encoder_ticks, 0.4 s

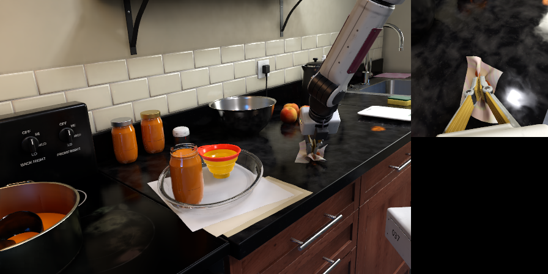R joints 44 14 137 -85 26 -54, 255 -395 21, -2 -60 -80, -100 3 0, 2. Camera 509 653 409, 7 -95 -30, -100 -5 -7
2546,2211,3601,1084,2349,1430,2

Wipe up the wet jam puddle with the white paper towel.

2555,2219,3592,1085,2345,1421,5
